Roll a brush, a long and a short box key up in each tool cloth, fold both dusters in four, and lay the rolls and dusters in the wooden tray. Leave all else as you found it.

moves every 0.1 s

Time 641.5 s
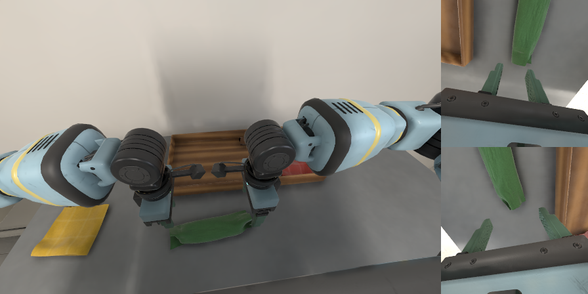C545 R521605301500600500486500599080e597542305 L469604294500600500515500401048e394559280 E493545

R498513500500497500500 L501513493500497500539
R498514499500496500500 L502514493500497500500
R498515499500496500500 L502514493500496500500
R498515500500497500500 L502515493500496500500
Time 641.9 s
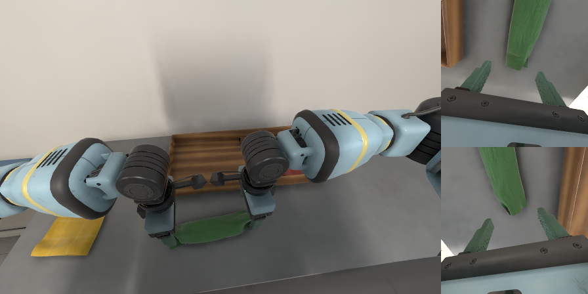C545 R520612301500600500480500598080e596545306 L469611291500600500520500402080e394563279 E493545

R498515500500497500500 L501515494500497500500
R499515500 L501515495
R499516500500498500500 L501516497500499500500
R499516500 L501516498
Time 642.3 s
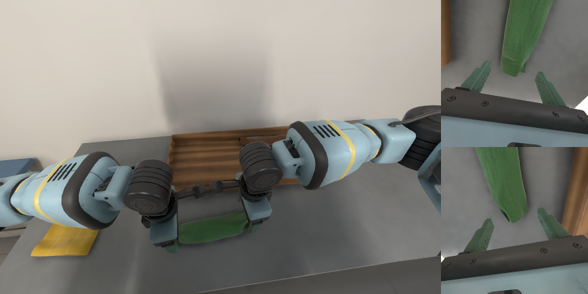C545 R519619301500600500477500597080e595549306 L470618289500600500523500403080e394567278 E493545

R499516500 L501516498500499499500
R500516499 L500516499
R500515500e498506500 L500516500
R500513500e498504500 L500512500
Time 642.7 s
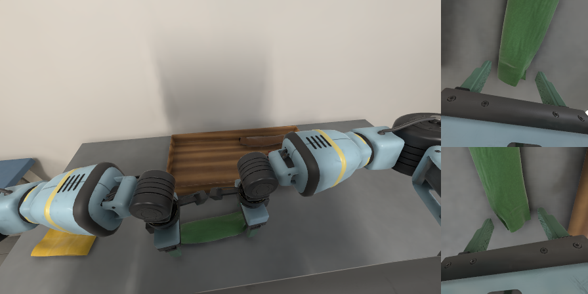C545 R519625301500600500477500597080e594553306 L470625289500600500524500403080e394571277 E493545

R500509500 L500509500
R500505500 L500505500
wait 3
L500500500
R500501500 L500501500
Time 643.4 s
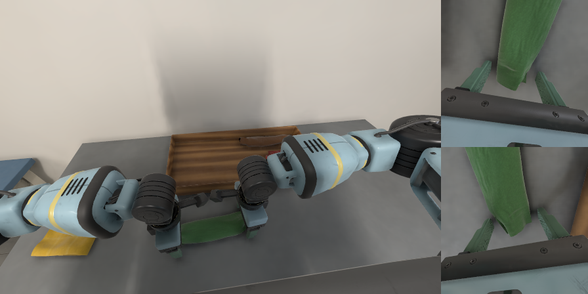C545 R519627301500600500477500597080e594554306 L470626289500600500523500403080e394572276 E493545

R500502500 L500502500
R500502500 L500502500
R500502500 L500502500
R500502500 L500502500
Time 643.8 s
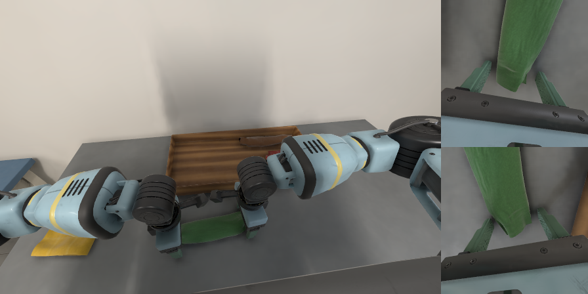C545 R519628301500600500477500597080e594555306 L470627289500600500523500403080e394573276 E493545

L500502500
hold
hold
R500502500
L500501500
L500502500
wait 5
R500502500500500500494 L500502500499500500494
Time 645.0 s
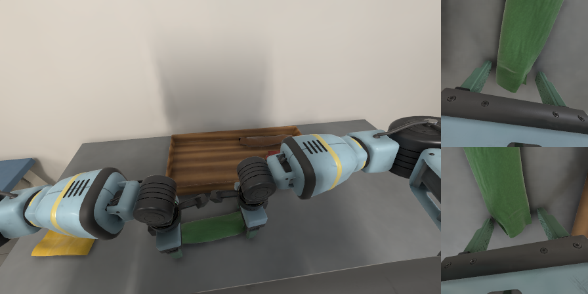C545 R519628301500600500477500597080e594555306 L470628289500600501523500403080e394573276 E493545

hold
R500501500500500500494
R500501500499500500494 L500502499499500500494
hold
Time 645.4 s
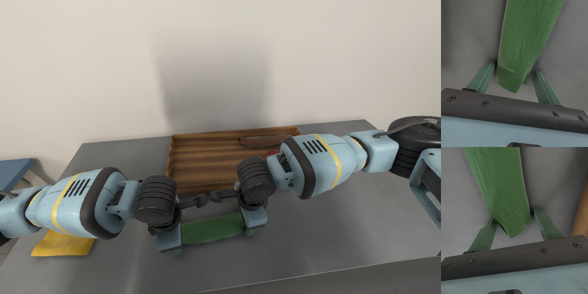C545 R519628301501600500477500597068e594555306 L470628289500600500524500403068e394573276 E493545

R500501499500500501494 L500502499499500500494
hold
R500501499499500500494 L500501499500500500494
hold
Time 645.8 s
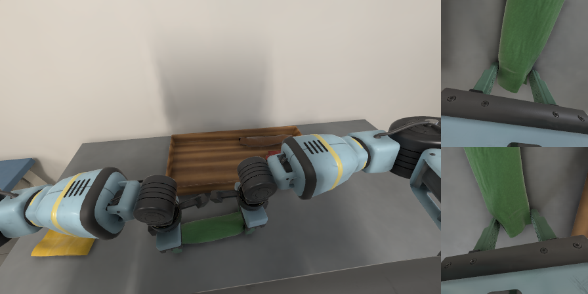C545 R519628301500600500477500597056e594555306 L470628289500600501524501403056e394573276 E493545

R500501500500500500494 L500501499499500499494
R500502500
R500502499500500500494 L500502500500500500494
hold
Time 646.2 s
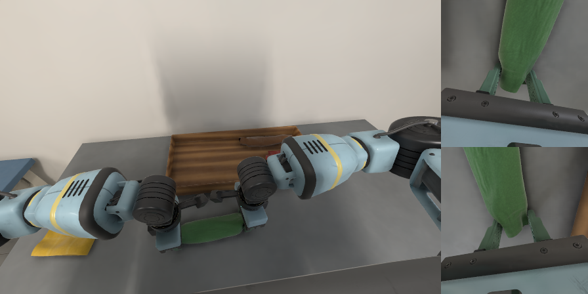C545 R519628301500600500477500597044e594555306 L470628289500600501524501403045e394573276 E493545

R500502500500500500494 L500502499499500500494
hold
R500501500500500500494 L500501499500500500494
hold
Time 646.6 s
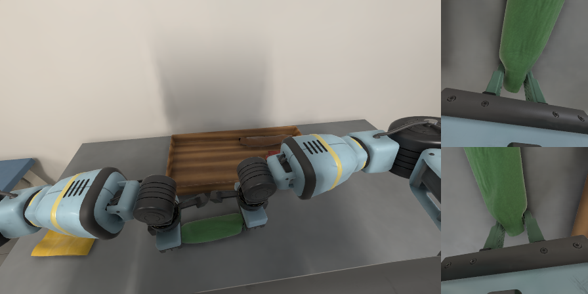C545 R519628301500600500477500597033e594555306 L470628289500600501524501403033e394573276 E493545

R500502500500500500494 L500502499499500500494
hold
R500501500500500500494 L500502500500500500494
hold
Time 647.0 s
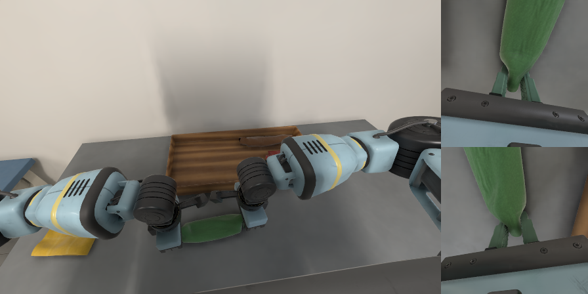C545 R519628301500600500477500597021e594555306 L470628289500600500524501403021e394573276 E493545

R500502500500500500494 L501502499499500500494
hold
R500502500499500501494 L501502499500500499494
hold
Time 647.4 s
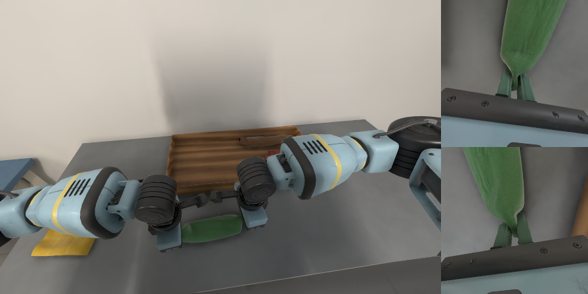C545 R519628301500600500477500597010e594555306 L470628289500600501524501403010e394573276 E493545

R500502500500500500497 L500501499499500500497
R500501500
R500501499500500500497 L500502499
R500502499
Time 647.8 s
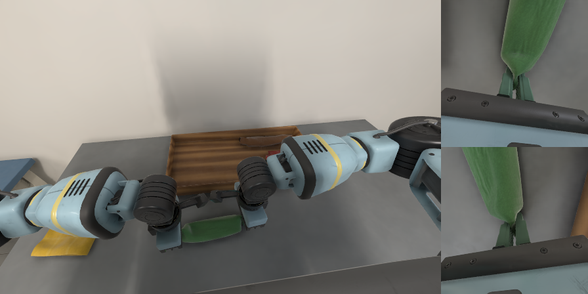C545 R519628301500600500477500597005e594555306 L470628289500600500524500403007e394573276 E493545

L500502499500500500497
L500502499500500500504
L500502499499500500504
hold
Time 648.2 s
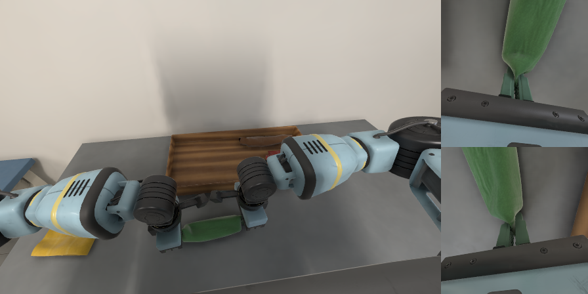C545 R519628301500600500477500597005e594555306 L470628289500600500524500403004e394573276 E493545

hold
R500501500 L500501499
hold
L500502499
R500502500
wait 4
R500501500
hold
hold
R500502500
L500501500
hold
hold
hold
R500496500 L500496500
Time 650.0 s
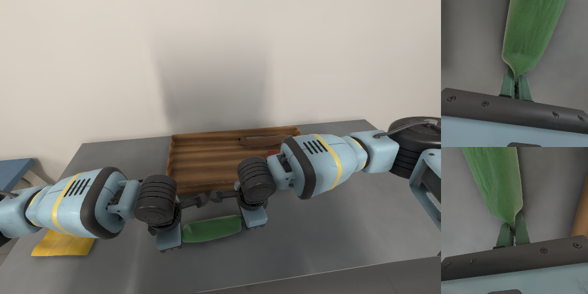C545 R519628301500600500477500597005e594555306 L470628289500600500524500403004e394573276 E493545

R500490501 L500489501
R500482502 L500481502501501500500
R500476503 L500476503
R500474507 L499475507
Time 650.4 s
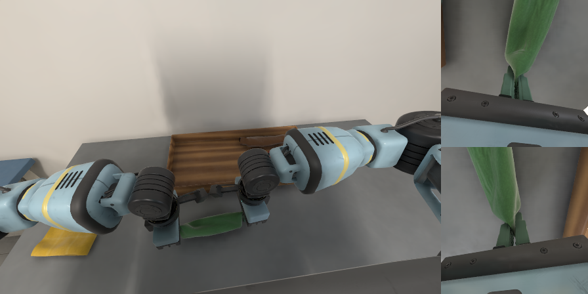C545 R519621302500600500477500597005e595551306 L470620290500600500523500403004e394569278 E493545

R499476510500501500500 L499476512501501500500
R499480514502501500500 L499479516502501500500
R499482516503502501500 L499482519503502500500
R499483518503502501500 L498483521503502501500
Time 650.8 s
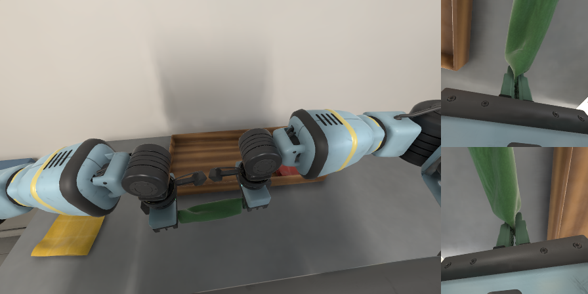C545 R519612307499600502479497598005e596546306 L469611296500600503521503402004e395564279 E493545

R498484519503502501500 L498484522503502501500
R498487520503502500500 L499486523504502501500
R498489521504502500500e498490501 L499489525504502500500
R498491523504502501500 L498492526504501500500
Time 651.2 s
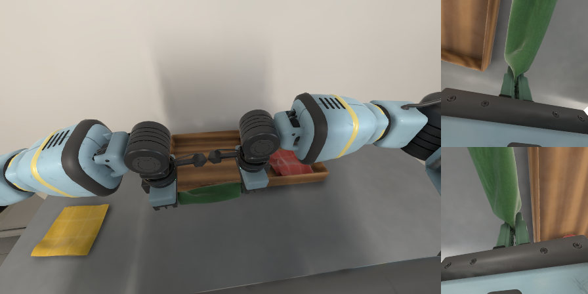C545 R518606316499600507482493598005e595542306 L468604306499600508518508402004e396559281 E493545

R498494524504501501500 L497495526504501501500
R498498525504501501500 L498498527504501501500
R498500525504501501500 L499501527504501500500e504495503
R498502525504501501500 L498502527504501500500
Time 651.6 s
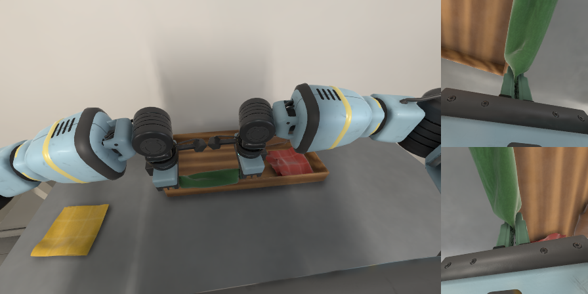C545 R517604327498599513484487598005e594542306 L467603318498599513517514402004e398557283 E493545

R498502525504501501500 L498502527504501500500
R497502524503501500500 L498502527504501501500
R497501525504501500500 L498501527504501501500
R498501525504501501500e494499502 L498501527504502500500
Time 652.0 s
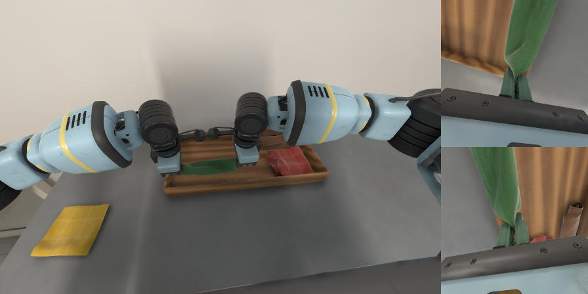C545 R516605338498598518485482597005e591543307 L466604330497598519515519403004e400557284 E493545

R498502525504501501500e494499502 L498502527504501500500
R498501525504501501500e493501502 L498502527504501500500
R498502524503501501500e493502502 L498502526503501501500
R498501520503501501500 L498501521503501501500
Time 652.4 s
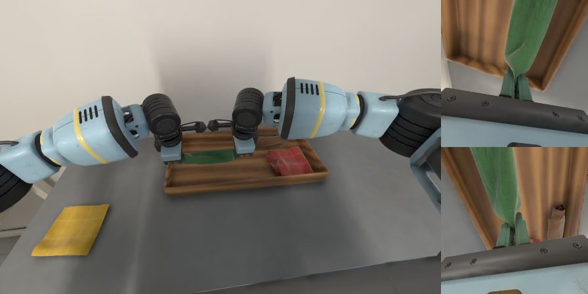C545 R515606349497597523487477596005e588543308 L465605342497597524513524404004e403557286 E493545

R499501514 L499501515
R500499507502500500500 L500499508502500500500
L500499502
hold
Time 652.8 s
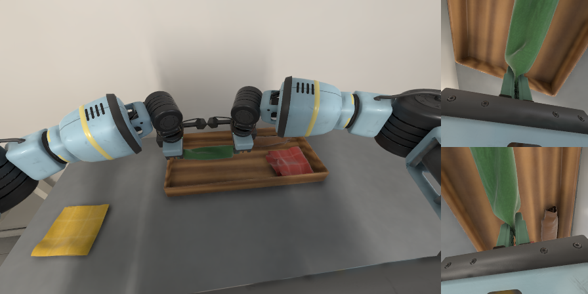C545 R515606353497597526487474596005e587544309 L465605346496597526512526404004e405556287 E493545

hold
hold
hold
R499503504 L500503504
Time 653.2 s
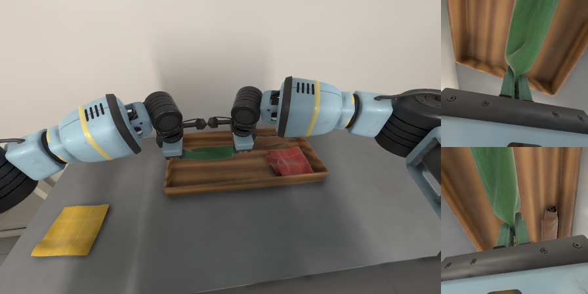C545 R515606353497597526487474596005e587544309 L464605346496597526512526404004e405557287 E493545

R499505509501500500500 L499505509501500500500
R498509515502500500500 L499509515502500500500
R497510519503500501500 L499511519503500500500
R498511520503501501500 L499512520503501500500
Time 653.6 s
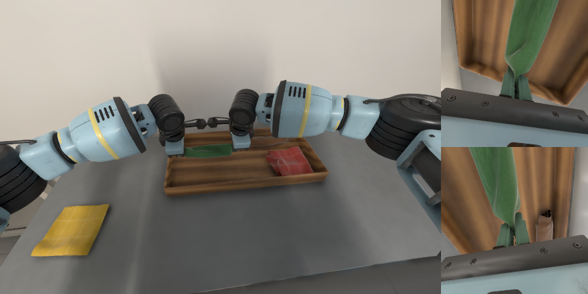C545 R514610360496596528488472595005e584546309 L464610353496596528512529405004e407558288 E493545

R498511520503500501500 L498511520503500500500
R497511520503500501500 L498511520503500500500
R497511520503500500500 L499511520503500500500
R498511520503500500500 L498511520503500500500
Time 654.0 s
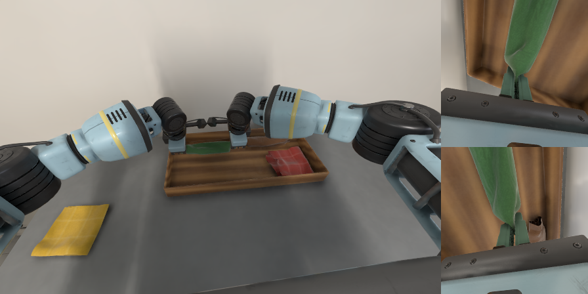C545 R513615369496595532488468594005e580550310 L463615362496595532512532406004e411561289 E493545

R498512520503500501500 L498511520503500500500
R498511520503500501500e488505502 L498511520503500500500
R497510520503500501500 L499511520503500500500
R498508516503500500500 L498509516503500500500
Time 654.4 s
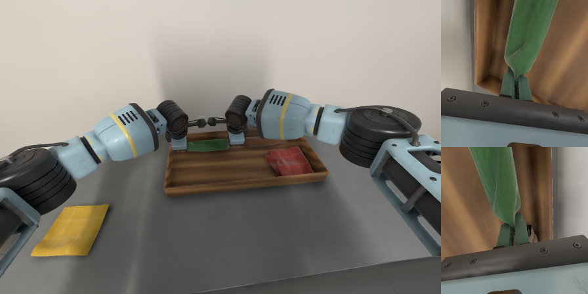C545 R512620377495593535488464593005e575553311 L462620371496593536512536407004e417563290 E493545

R498507511502500500500 L499506511
R499503506 L499503505
hold
L500499500501500500500
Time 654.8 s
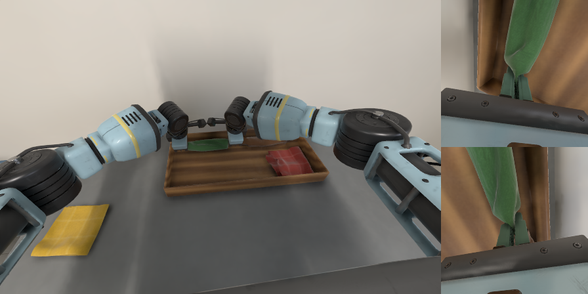C545 R511622380495593537488463592005e572554311 L461621373496593537512537408004e419564291 E493545

hold
hold
hold
hold
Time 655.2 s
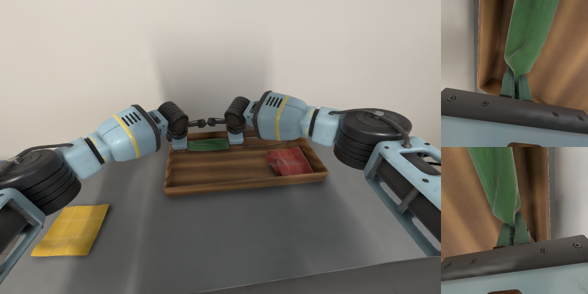C545 R511622379495593537488463592005e572554311 L461621373496593537512537408004e419564291 E493545

hold
L500500500
R500501501 L500501501
R500502502 L501503502
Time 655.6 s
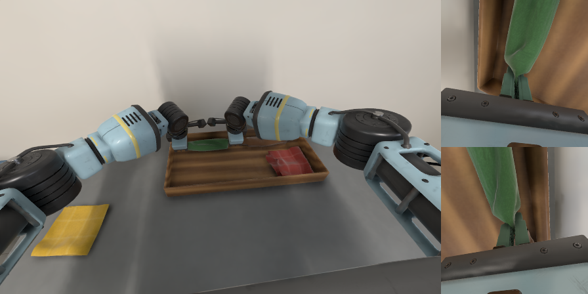C545 R512622380495593536488463592005e572554311 L461621373496593537512537408004e419564291 E493545

R499503502 L501503502
R499503502501500500500 L500503502
R499504501 L500503502
R500504501 L500503501
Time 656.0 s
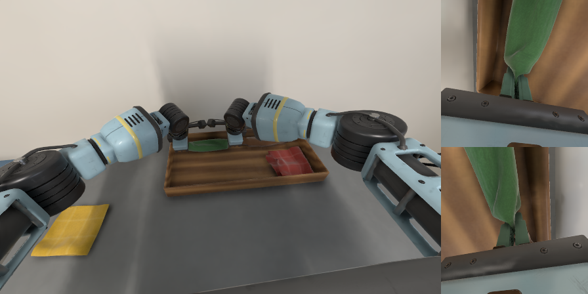C545 R511623381495593537488463592005e571555311 L461623374496593537512537408004e420565291 E493545

R500503502 L500503501
R499503502 L500503502500500501500
R499503502 L500503502
R500503502 L500503502
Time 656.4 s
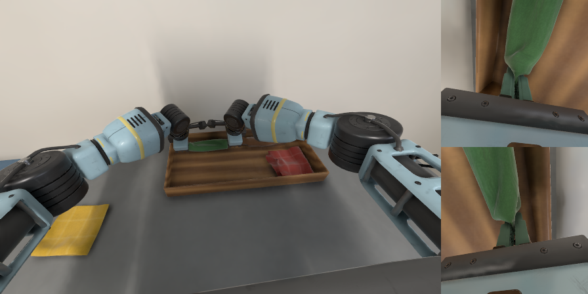C545 R511625382495593537488463592005e570556311 L461624375495593537512537408004e422565291 E493545

R500503502 L500503502
R499503502 L500503502
hold
R500500500 L500500500
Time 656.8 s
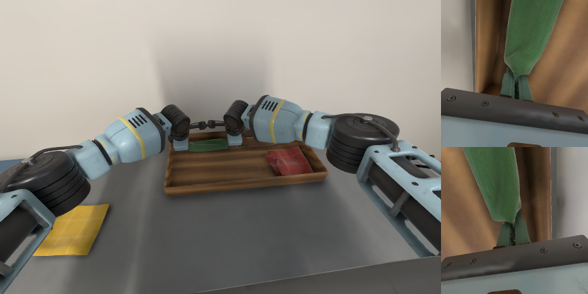C545 R511626382495593537488462592005e569557311 L461625376495593537512537408004e422565291 E493545

hold
hold
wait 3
R500499500500500500519 L500500500500500500520
L500499500
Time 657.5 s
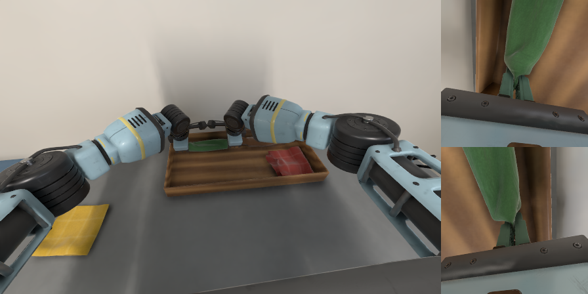C545 R511625382495593537488462592009e570557311 L461624375495593537512538408013e422565291 E493545

R500498499 L500499499
R500499498 L499500500
L499499500
R501498500 L499498499
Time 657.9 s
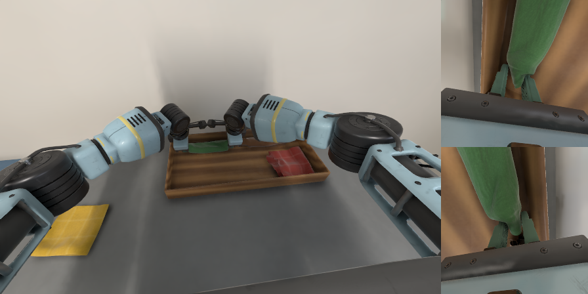C545 R511624381495593537488463592024e570556311 L461624375495593537512537408024e422565291 E493545

hold
hold
hold
hold
hold
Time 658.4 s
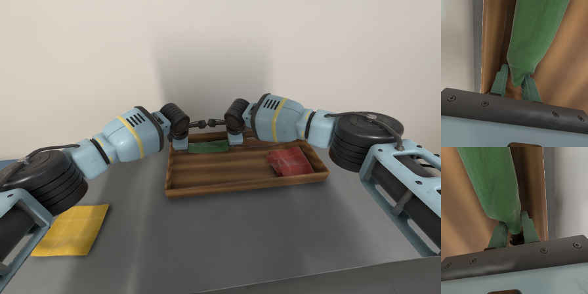C545 R512624382495593537488463592024e570556311 L461623375495593537512537408024e422565291 E493545

R501491497 L499491497
R503481493499500500500 L498481493499499499500
R505470487498500500500 L498470487498499499500
R506465481496500499500 L498466481496500499500
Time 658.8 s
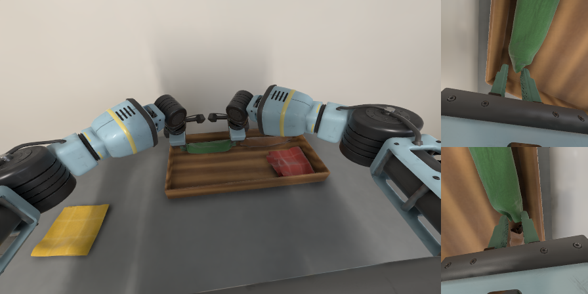C545 R513614377495593535488464593024e575552311 L461613371496593535513535407024e417562291 E493545

R508465477495500499500 L497466477495498499500
R511471474495500500500e522480497 L493473474495495499500
R516479473496500499500 L486483472495490499500
R520486472496500499500 L481491471495485498500e476495491
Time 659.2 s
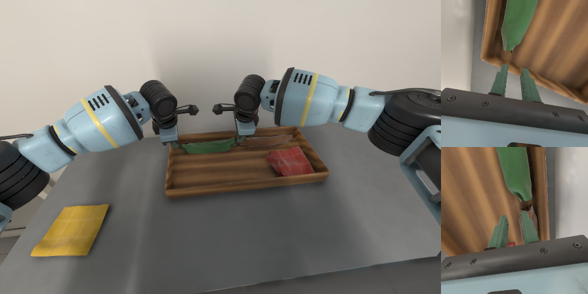C545 R519603366496596529487470595024e584543309 L457603359494596528524529407024e409557288 E493545

R522489471496500500500 L478495470495483498500
R524490471496500500500 L476497470496482498500
R525491471496500499500 L476498470496482498500
R524491471496500499500 L476498470495482498500
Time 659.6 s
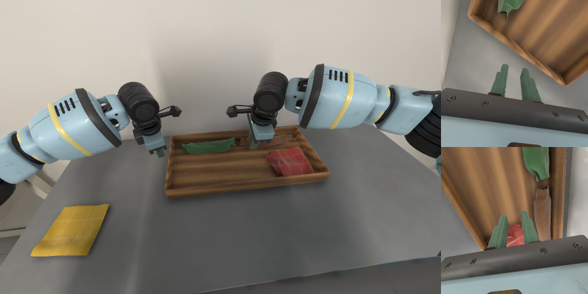C545 R529598353497597524487475596024e598541305 L446601346491597521549522416024e397557283 E493545

R524491471496500499500 L477497470495482498500
R524491471496500500500 L477497470495483499500
R524491472496500500500e525492484 L477498470495483498500
R524492472495500499500 L477500471496482498500
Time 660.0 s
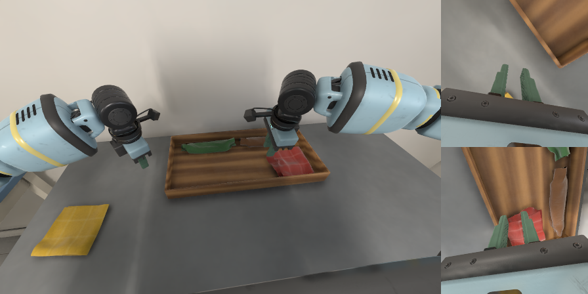C545 R540594341497598519487481597024e610539298 L437600332490599512570515430024e387558276 E493545

R524494473495500499500 L477504471497482498500
R524497474496500499500 L478506472498482499500
R524497474496500499500 L479508472499482499500
R523498474496500499500 L479508473499483498500e478501475
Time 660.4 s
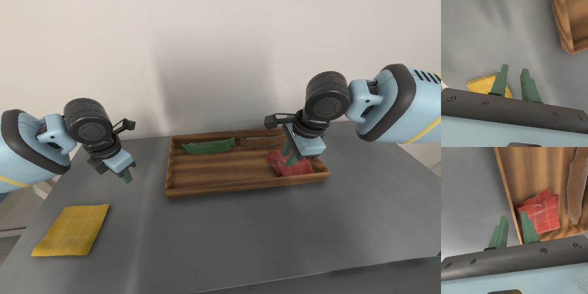C545 R551593329498599513487487598024e620538290 L427603320490599507587512452024e378560266 E493545

R523499474495500499500 L478509473499483498500e479500474
R523498475495500500500 L478509473499482499500e481501473
R524498475496500500500 L479509472499482499500e482501472
R524498474496500499500 L479509473499482498500e482499471
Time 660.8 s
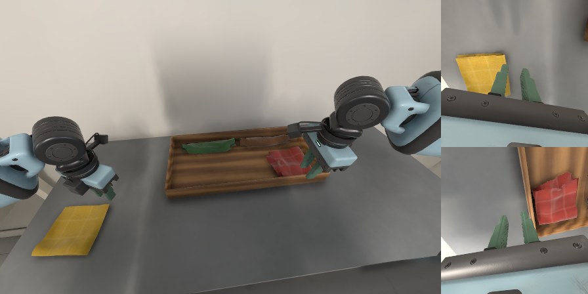C545 R561592318499600507487493599024e630539281 L418607307491600503597510477024e369560254 E493545

R523499474495500499500 L479510473499482498500
R522498476496500499500 L480509474499483499500
R518498480497500499500 L484507478499486499500
R514499486497500499500 L488505485499490499500
